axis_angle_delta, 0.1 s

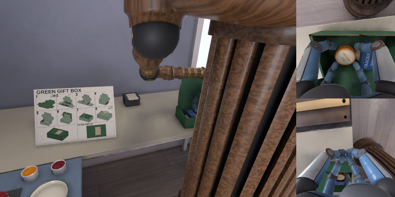R 380 -541 141, 0 0 -100, -62 78 0, 6, tips 0 -13 179, 13 0 179, 0 13 179, -13 0 179. L 445 -309 65, 1 0 -100, -62 79 0, 81, tips 0 50 179, 50 0 179, 1 -50 178, -50 0 179. Base. Camera -340 411 632, 84 -32 -44, -34 -94 4

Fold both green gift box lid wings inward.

right position: 0.0 0.0 0.0; rotation: -0.99 -0.16 0.03 0.1; gripper: 0.4; thumb: 0.0 0.1 -0.1; index: -0.1 0.1 -0.1; middle: 0.0 -0.2 -0.1; ring: 0.1 0.0 0.0
left position: -0.3 0.4 2.6; thumb: 0.0 0.0 0.0; index: 0.1 0.0 0.0; middle: 0.0 0.0 0.0; ring: 0.0 0.0 0.0
base: 0.0 0.0 0.0
